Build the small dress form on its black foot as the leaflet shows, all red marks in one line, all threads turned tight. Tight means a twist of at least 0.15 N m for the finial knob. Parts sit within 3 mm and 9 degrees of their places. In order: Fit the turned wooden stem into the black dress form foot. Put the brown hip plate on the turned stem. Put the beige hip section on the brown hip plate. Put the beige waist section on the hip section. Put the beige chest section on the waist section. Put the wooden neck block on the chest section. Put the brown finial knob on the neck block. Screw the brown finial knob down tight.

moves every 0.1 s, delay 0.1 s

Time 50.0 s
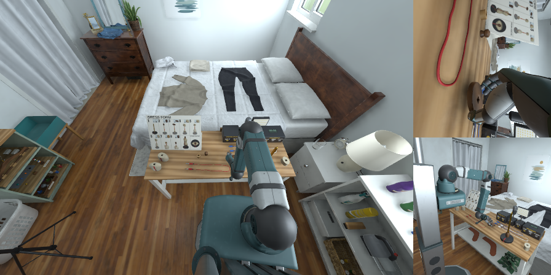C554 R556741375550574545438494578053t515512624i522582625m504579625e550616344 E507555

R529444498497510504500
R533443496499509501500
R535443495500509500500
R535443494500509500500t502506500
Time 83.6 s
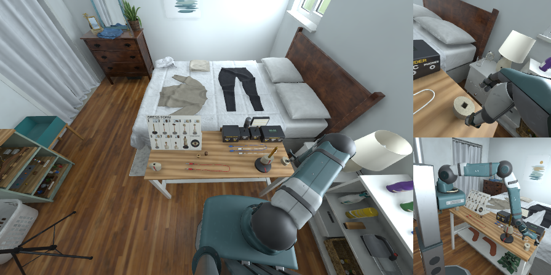C554 R660728365491594533596500528073t515503625i521591625m504590625e611600314 E507555

R496530511500498500500t500503500m500497500
R496531511500498500500t500503500i500497500m500498500
R497528509500498500500t500502500i499500500m500499500
R498523508i500501500
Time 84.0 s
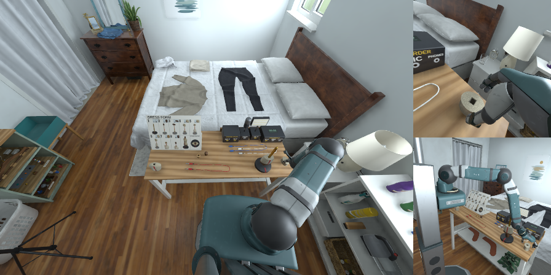C554 R658739368489594532595500530066t515506624i521587625m504587625e611610315 E507555

R498513505i500501500
hold
hold
hold
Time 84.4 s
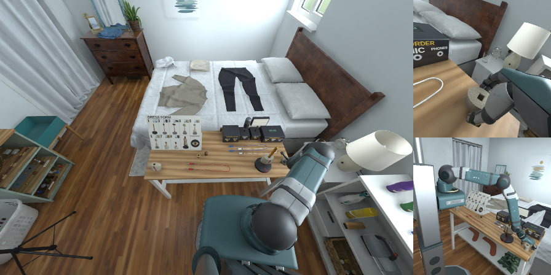C554 R658745371489594532595500531065t515507624i521587625m504587625e610616316 E507555

Rt500506500i500494500m500494500
Rt500512500i500488500m500488500
R500500500t500512500i500488500m500488500
Rt500511500i500488500m500488500
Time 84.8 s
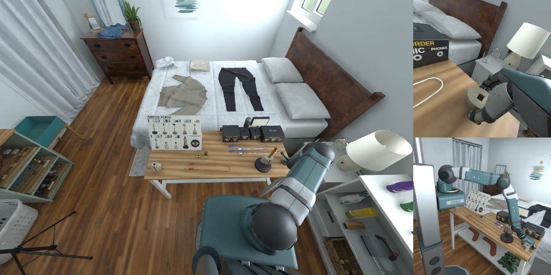C554 R658745371489594533595500531050t515514624i521579625m504579625e610616316 E507555

Rt500501500i500499500m500500499
Rt500503499i500498499m500501499
Rt500504499i500499499
Rt500506499i500496499m500498500
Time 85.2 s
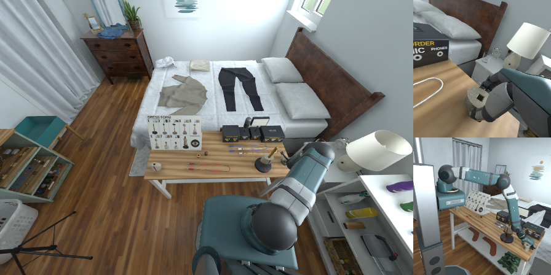C554 R658745371489594533595500531044t515517624i521576625m504576625e610616316 E507555

hold
hold
R500488499
R499476496
R492468484
